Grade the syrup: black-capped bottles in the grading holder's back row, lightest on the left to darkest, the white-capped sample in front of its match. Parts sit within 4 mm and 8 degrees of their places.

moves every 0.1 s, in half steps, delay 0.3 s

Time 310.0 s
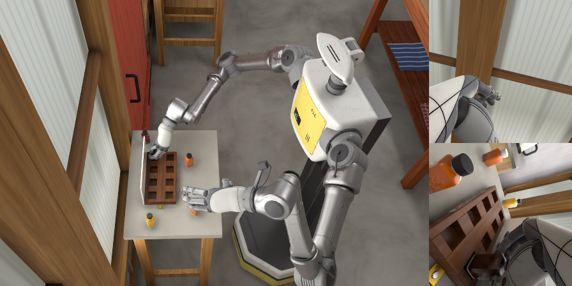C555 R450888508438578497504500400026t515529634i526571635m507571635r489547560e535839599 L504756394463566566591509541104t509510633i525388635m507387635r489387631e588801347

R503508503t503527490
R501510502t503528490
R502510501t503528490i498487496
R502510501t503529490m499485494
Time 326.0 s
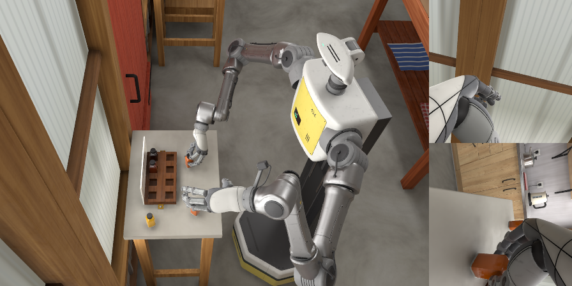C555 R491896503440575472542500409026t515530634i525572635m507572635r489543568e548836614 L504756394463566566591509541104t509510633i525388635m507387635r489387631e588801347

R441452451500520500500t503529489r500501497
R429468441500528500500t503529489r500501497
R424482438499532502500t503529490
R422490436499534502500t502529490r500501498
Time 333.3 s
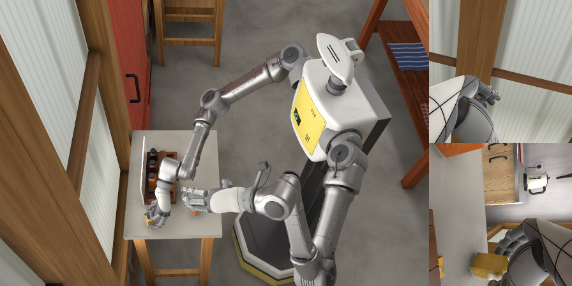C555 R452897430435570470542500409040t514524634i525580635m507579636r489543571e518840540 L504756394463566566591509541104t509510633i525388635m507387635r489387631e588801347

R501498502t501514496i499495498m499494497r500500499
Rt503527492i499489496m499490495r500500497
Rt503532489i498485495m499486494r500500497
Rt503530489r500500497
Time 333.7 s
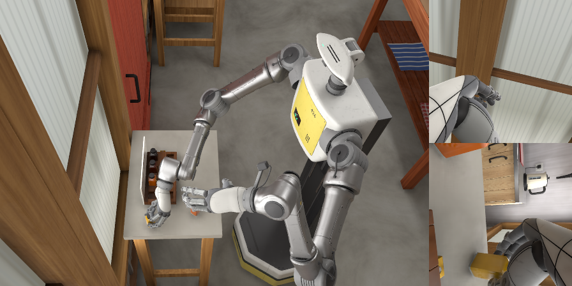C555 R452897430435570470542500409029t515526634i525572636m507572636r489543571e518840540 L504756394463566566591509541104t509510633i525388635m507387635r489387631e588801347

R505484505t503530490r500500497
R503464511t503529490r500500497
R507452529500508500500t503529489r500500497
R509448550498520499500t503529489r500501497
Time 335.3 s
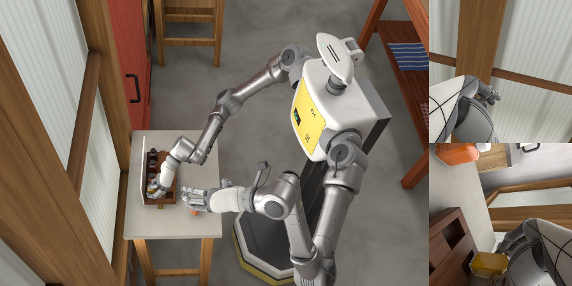C555 R452887460429570498502499400026t515530634i525572635m507572635r489547560e535857557 L504756394463566566591509541104t509510633i525388635m507387635r489387631e588801347

R501506502t502529490
R501508504499496502500t501529489
R501508504t501529489
R503510505500498500500t501529489
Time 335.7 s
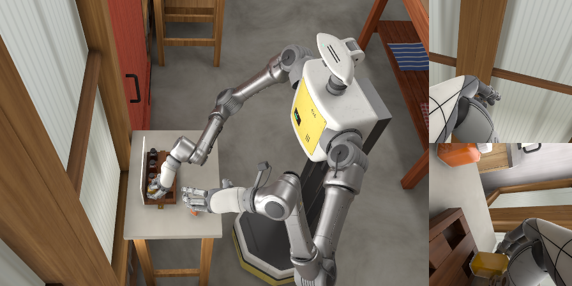C555 R452888460428570498503500400026t515530634i525572635m507572635r489547560e535857557 L504756394463566566591509541104t509510633i525388635m507387635r489387631e588801347

R504510501t501529490
R504508501t501529490
R501508502t501529489
R501510502t501529489
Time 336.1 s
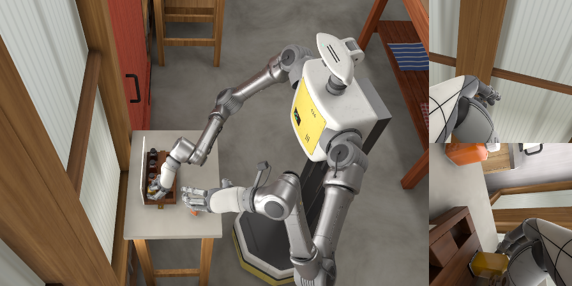C555 R452890460428569496505500400026t515530634i525572635m507572635r489547560e535857558 L504756394463566566591509541104t509510633i525388635m507387635r489387631e588801347

R501510502t501529489
R501508502t501529490
R503508503t501529490
R503508503t501529490
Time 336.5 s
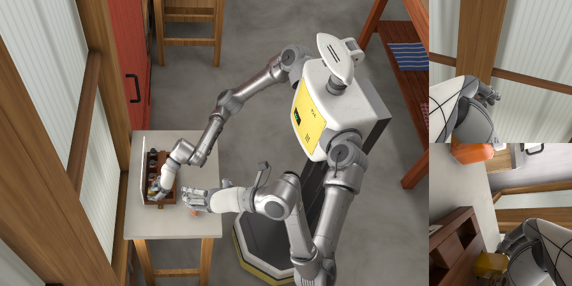C555 R452893460428570496505500400026t515530634i525572635m507572635r489547560e536858557 L504756394463566566591509541104t509510633i525388635m507387635r489387631e588801347

R501506502t501529489
R501502502t501529489
Rt500529490
Rt500529490
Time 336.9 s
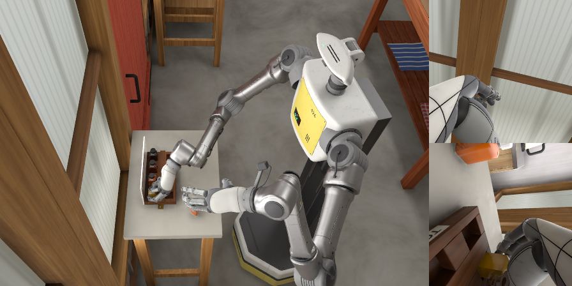C555 R452895460428569496505500400026t515530634i525572635m507572635r489547560e537859557 L504756394463566566591509541104t509510633i525388635m507387635r489387631e588801347

Rt500525492i499487496m500488495
Rt500511497i500495498m500495498
R501500502t500500499i500501500m499500500
R501498504t500499500m500501500
Rm500501500
Ri500501500m500501500
R503498503t500499500i500502500m500502500
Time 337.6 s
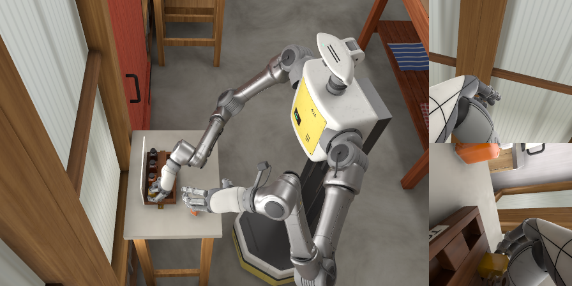C555 R452895460428569496505500400028t515529634i525573635m507573635r489547560e537859557 L504756394463566566591509541104t509510633i525388635m507387635r489387631e588801347

R518482503t499496500i500505500m500504500
R539462502i500503500
R560448500500492500500r500498504
R574448495500482500500r500497507
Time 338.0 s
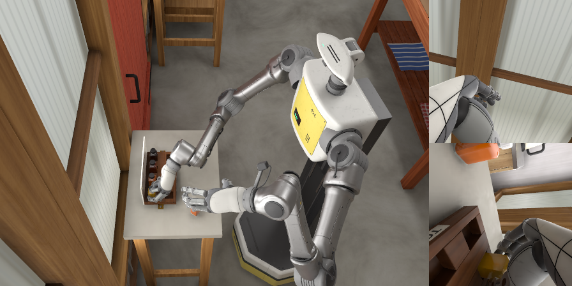C555 R452895460428570496505500400031t515527634i525574635m507574635r489547560e537859557 L504756394463566566591509541104t509510633i525388635m507387635r489387631e588801347

R572458493501474498500r500497507
R563472490501466496500r500499506
R553484489503462497500r500500504
R548488490503460497500t500501500r500500503
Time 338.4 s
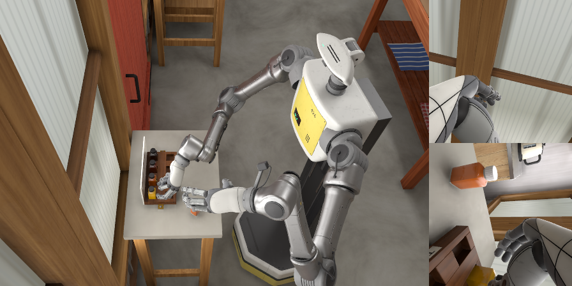C555 R464885459428569492511500401038t514523634i525577635m507578635r489545564e538859563 L504756394463566566591509541104t509510633i525388635m507387635r489387631e588801347

R546490490502460494500
R545492487502460494500
R545494487501460496500e451440514
R547496488501460496500
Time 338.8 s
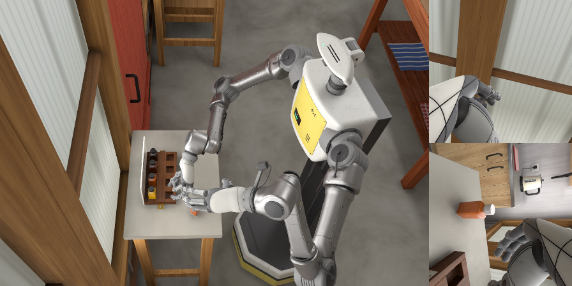C555 R476881456434571475537501407038t514523634i525577635m507578635r489544570e530850572 L504756394463566566591509541104t509510633i525388635m507387635r489387631e588801347

R549498486502460494500
R552498485502462494500
R554498484501468496500
R554500485501474498500
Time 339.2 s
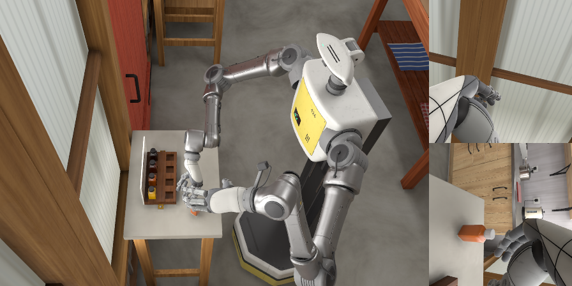C555 R485880452444572460559501420037t514524634i525577635m507578635r489544571e521838575 L504756394463566566591509541104t509510633i525388635m507387635r489387631e588801347

R538500491501484498500
R517498498
hold
R501500502
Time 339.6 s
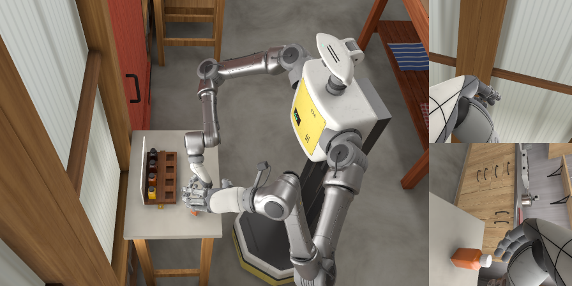C555 R498881448459574447579500439037t514524634i525577635m507578635r489544571e514829573 L504756394463566566591509541104t509510633i525388635m507387635r489387631e588801347

Rt500498500i500502500m500501500
R499514498t499495500i500505500m500505500
R497534495t499494500i500506500m500506500
R495550495500498500500m500504500
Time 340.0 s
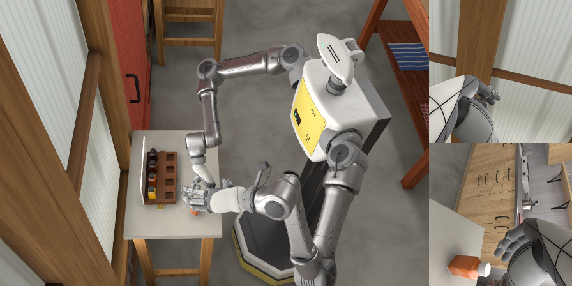C555 R500881447461574446581500441037t514524634i525577635m507578635r489544571e513828572 L504756394463566566591509541104t509510633i525388635m507387635r489387631e588801347

R495556495
R497548495
R500538500
R501520502
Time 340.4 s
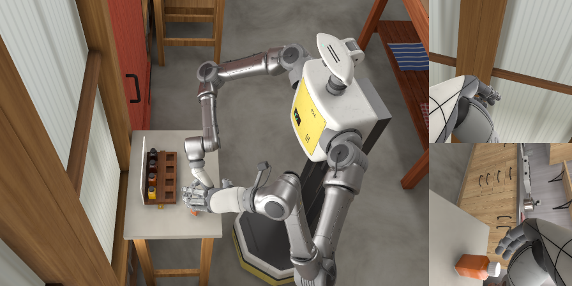C555 R499886446461575446581500441048t513519634i525583635m507583635r489544571e514831570 L504756394463566566591509541104t509510633i525388635m507387635r489387631e588801347

hold
hold
hold
hold
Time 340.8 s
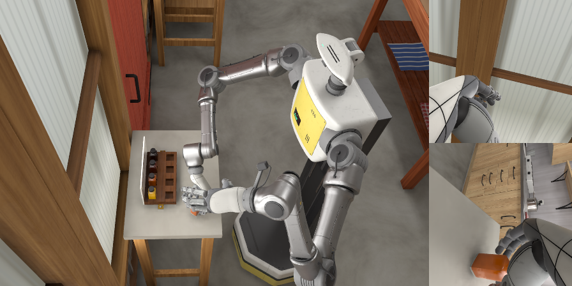C555 R499896445461575446581500442049t513518634i525584635m507583635r489544571e515834567 L504756394463566566591509541104t509510633i525388635m507387635r489387631e588801347

hold
R501498502
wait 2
Rt501504500i500498500m500497500
R501498502t501507500i500494500m500493500
Rt502510500i500491500m500491500
Rt502510500i500490500m500490500
Rt501508500i500490500m500495500
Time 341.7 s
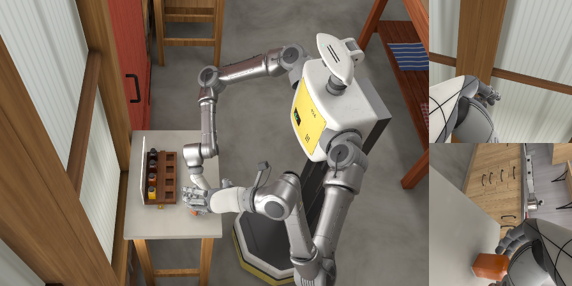C555 R499897445461575446581500442046t514520634i525583635m507582635r489544571e515834567 L504756394463566566591509541104t509510633i525388635m507387635r489387631e588801347

Rt500499500i500499500m500500499
Rt500507498i500498499m500495498r500500499
Rt502520494i499493497m500490496r500500497
Rt503530489i498486496m499485494
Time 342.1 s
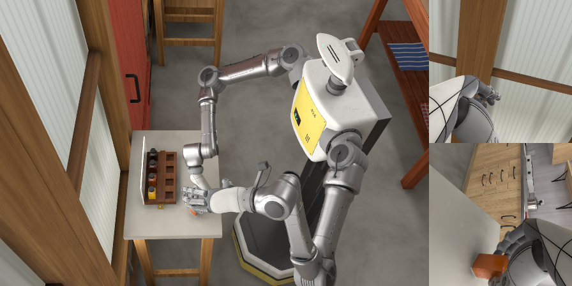C555 R498897445461575446581500442029t515528634i526573636m507573636r489544571e515834567 L504756394463566566591509541104t509510633i525388635m507387635r489387631e588801347

Rt503528490m499486495r500500497
R501490504t503528490i498486496m499485495r500500497
R498472508t502528490r500500497
R492456514500504500500t502528490r500500497
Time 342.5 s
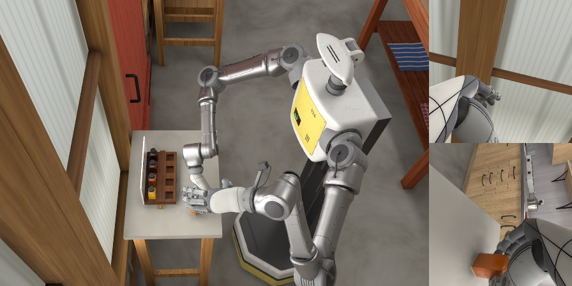C555 R498897445461575446581500442026t515530633i525573635m507572635r489544568e515834567 L504756394463566566591509541104t509510633i525388635m507387635r489387631e588801347

R484450527500516500500t502528490r500501497
R476456537500528500500t502528490r500501497
R475470539500532500500t502528490r500501497
R476482537500534500500t502528490
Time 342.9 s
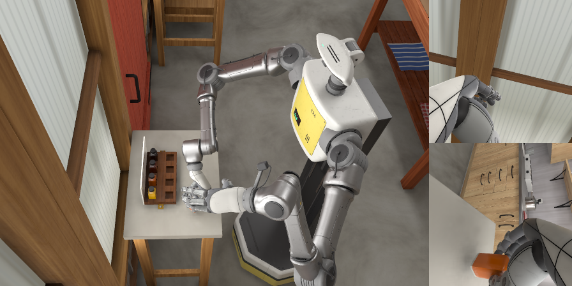C555 R497892446461575446580500441026t515530633i525573635m507572635r489544565e514832569 L504756394463566566591509541104t509510633i525388635m507387635r489387631e588801347

R477488533500536500500t502528490r500501499
R478492529498536501500t502528490r499502499
R478496529499534502500t502528490
R477498531499534502500t502528490
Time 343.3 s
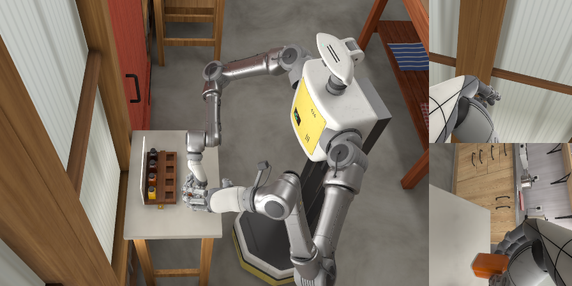C555 R490885456449575459562500422026t515530633i525573635m507572635r489545561e520837578 L504756394463566566591509541104t509510633i525388635m507387635r489387631e588801347

R477498531499536502500t502528490
R477498531499536502500t502528490
R475500533499536502500t502528490
R472502536499536502500t502528490
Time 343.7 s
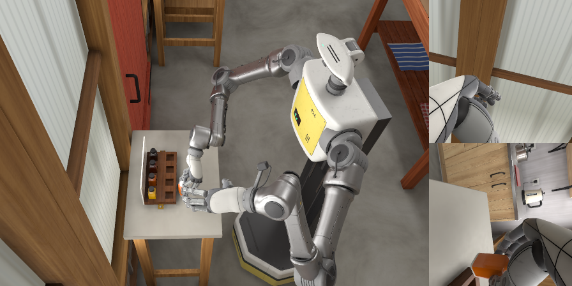C555 R484884462440575474540500408026t515530633i525573635m507572635r488547560e530847580 L504756394463566566591509541104t509510633i525388635m507387635r489387631e588801347

R464504540500536500500t502528490
R460508541502530501500t502528490
R462512533501516502500t502528490
R469514525t501528490
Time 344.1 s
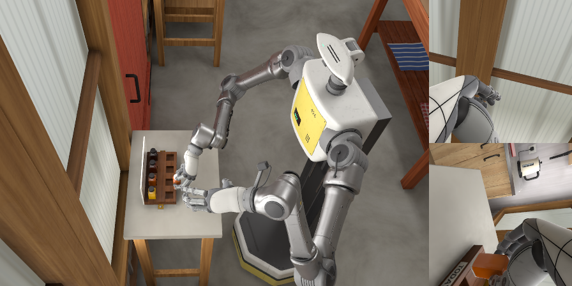C555 R477884470435575491513499401026t515530633i525573635m507572635r488547560e540856578 L504756394463566566591509541104t509510633i525388635m507387635r489387631e588801347

R484508514t501528490
Rt501528490
R504498501t501528490
Rt501528490
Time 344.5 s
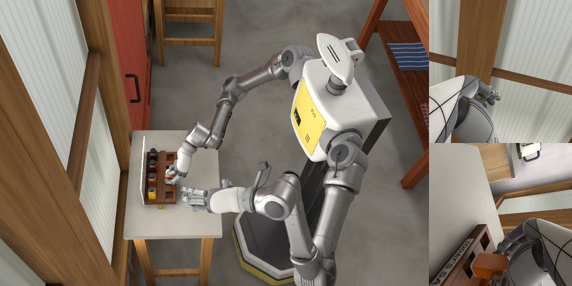C555 R470887477434575498503500400026t515530633i525573635m507572635r488547560e542858578 L504756394463566566591509541104t509510633i525388635m507387635r489387631e588801347

Rt501528490
Rt501528490
R501502502t501528490
R502506501500498500500t501528490
R504508501t501528490
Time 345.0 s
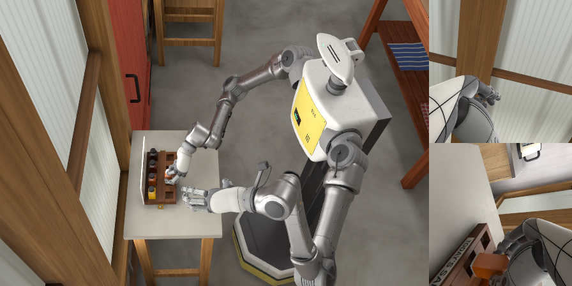C555 R470887477434575498503500400026t515530633i525573635m507572635r488547560e542858578 L504756394463566566591509541104t509510633i525388635m507387635r489387631e588801347

R504508501500498500500t501528490
R504510501t501528490
R501510502t501528490
R501510502t501528490
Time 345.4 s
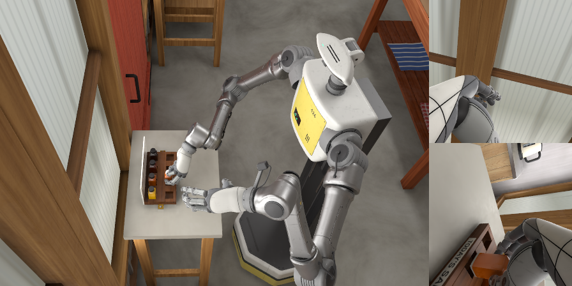C555 R470889477434575498504500400026t515530633i525573635m507572635r488547560e543858578 L504756394463566566591509541104t509510633i525388635m507387635r489387631e588801347

R501508502t501528490
R501508502t501528490
R501510502t500528490
R501510502t500528490
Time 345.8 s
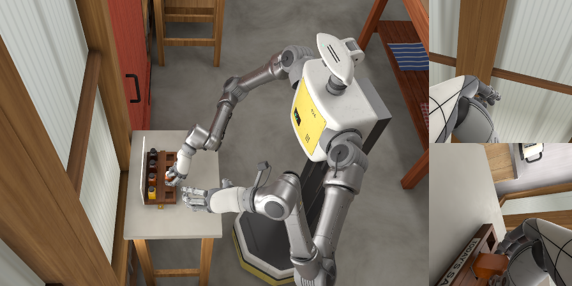C555 R470891477434575497505500400026t515530633i525573635m507572635r488547560e543859578 L504756394463566566591509541104t509510633i525388635m507387635r489387631e588801347

R503508503t500528490
R503508503t500528490
Rt500528490
R501502502t500528490
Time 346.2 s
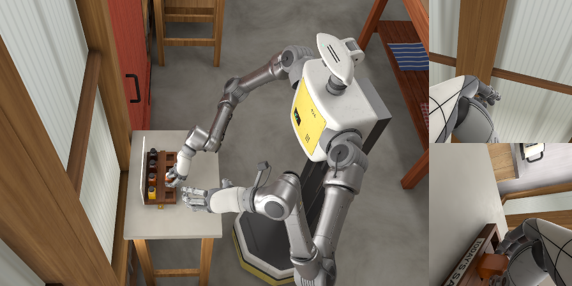C555 R470894477434575497505500400026t515530633i525573635m507572635r488547560e544860577 L504756394463566566591509541104t509510633i525388635m507387635r489387631e588801347

Rt500528490
Rt500528490
Rt500521493i499489497m500489496
Rt500507498i500496499m500496499
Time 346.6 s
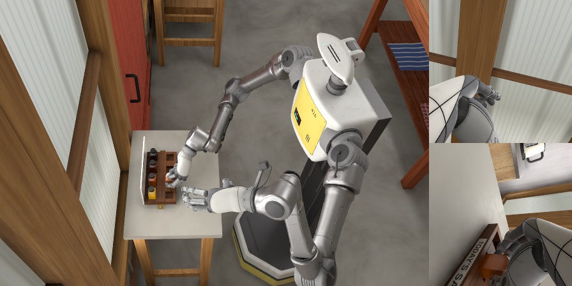C555 R470895477434575497505500400026t515530633i525572635m506572635r488547560e545860577 L505756394463566566591509541104t509510633i525388635m507387635r489387631e588801347

R501500502t500499500i500501500m500501500
hold
R501500504i500501500m500501500
Rt500500499i500501500m500501500
R501494504t500498500i500503500m500503500
R505470505t499496500i500504500m500504500e497496503
R511442505i500503500
R520418512499500502500i500501500m500501500r500498505
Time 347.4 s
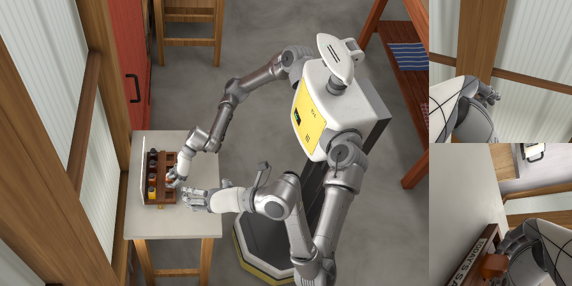C555 R470895477434575497505500400030t515528633i525575635m507574635r488547560e545860577 L504756394463566566591509541104t509510633i525388635m507387635r489387631e588801347

R525406523i500499500r500499505
R523418552499500502500t500500501r501499506
R519442584499502504500r501499505
R516470604499502504500r500499505
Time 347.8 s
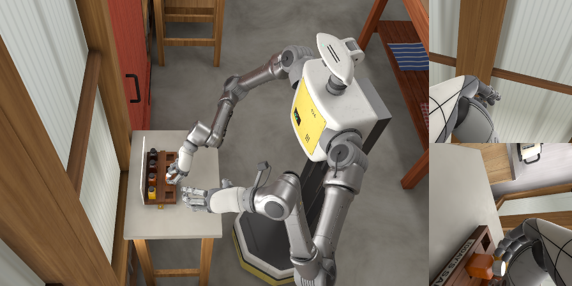C555 R471887477434575497505500400037t514524633i525578635m507578635r488547560e543858580 L504756394463566566591509541104t509510633i525388635m507387635r489387631e588801347

R512488611499502504500r500499504
R511498613499502504500r500499502
R511500606
R510502588501500502500
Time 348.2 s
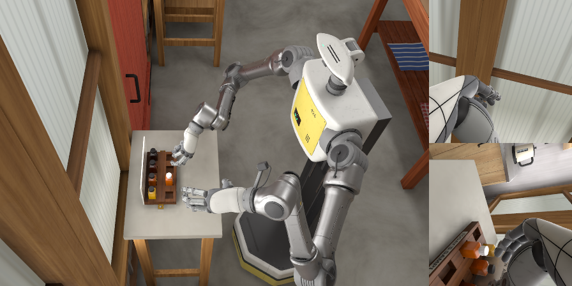C555 R476871493431573497504500400037t514524634i525577635m507578635r489544569e546851596 L504756394463565566591509541104t509510633i525388635m507387635r489387631e588801347

R508504562501500502500
R505504535
hold
hold
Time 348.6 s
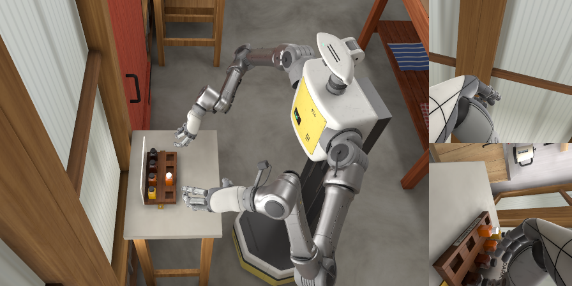C555 R478871513430571497503499400037t514524634i525577635m507578635r489544571e556842615 L504756394463566566591509541104t509510633i525388635m507387635r489387631e588801347

hold
hold
hold
hold
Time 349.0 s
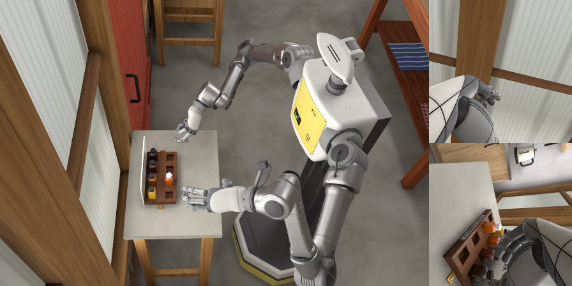C555 R478871520429571497504499400037t514524634i525577635m507578635r489544571e559840619 L504756394463566566591509541104t509510633i525388635m507387635r489387631e588801347

hold
R502498501
hold
hold
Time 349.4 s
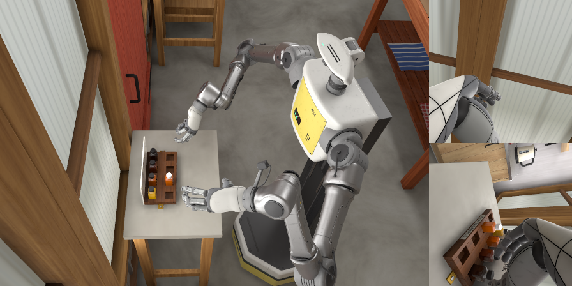C555 R478871520429571497503500400037t514524634i525577635m507578635r489544571e559840619 L504756394463566566591509541104t509510633i525388635m507387635r489387631e588801347

hold
hold
hold
hold
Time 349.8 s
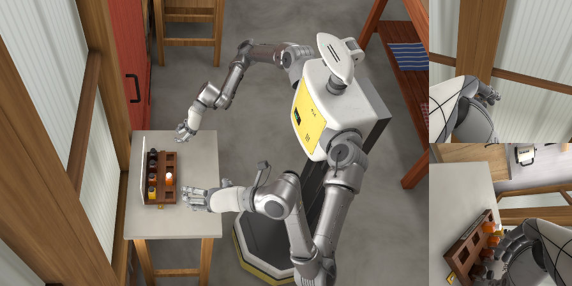C555 R478871520429571497503500400037t514524634i525577635m507578635r489544571e559840619 L504756394463566566591509541104t509510633i525388635m507387635r489387631e588801347

done
